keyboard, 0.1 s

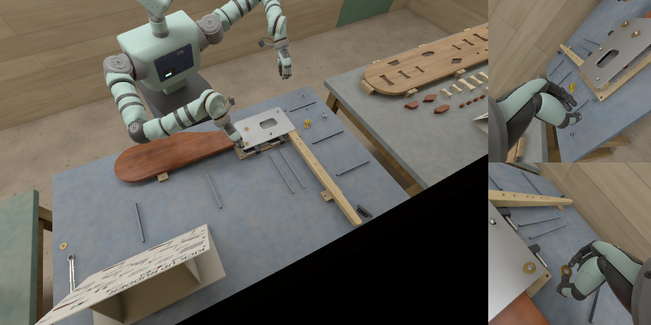R -47 748 540, 8 99 7, 59 1 -81, 10, tips 14 23 91, 15 54 92, 5 38 53. L 161 694 888, 0 100 0, -47 0 88, 12, tips 13 -27 104, 18 -52 105, 3 -51 105. Base. Camera 845, -2 85 52, 100 3 0

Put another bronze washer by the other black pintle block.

R> d20 w12 x10
